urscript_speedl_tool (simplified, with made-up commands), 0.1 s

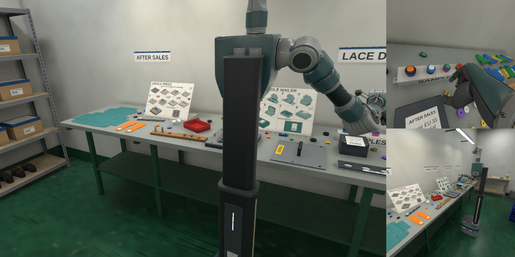R 903 473 1160, -9 97 20, 91 0 40, 24, tips 15 20 124, 15 74 126, 6 43 74, -10 40 66, -21 39 59. Base. Camera 603, -2 35 93, 100 4 0

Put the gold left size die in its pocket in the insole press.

speedl(in_tool([-0.080, 0.046, 0.114, -0.03, 0.10, 0.11]), a=5)
rq_move(191)
set_thumb([0.000, 0.000, 0.000])
set_index([0.000, 0.000, 0.000])
set_middle([0.000, 0.000, 0.000])
set_ring([0.000, 0.000, 0.000])
set_little([0.000, 0.000, 0.000])
set_base([0.000, 0.000, 0.00])
